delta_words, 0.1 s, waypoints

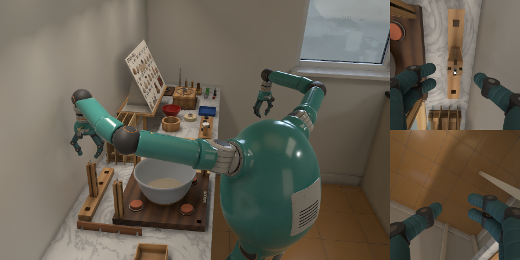R 420 844 1877, 0 100 1, -88 0 -47, 34, tips 0 -26 145, 12 25 146, -12 25 146. L -402 746 1227, 0 100 0, -100 0 8, 51, tips 0 35 145, 12 -34 146, -12 -34 146. Base. Camera 1847, 2 46 89, 100 -3 0

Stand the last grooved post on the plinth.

R down 1 L down 9 away 4 tipaway 0t500499500i500500500m500500500
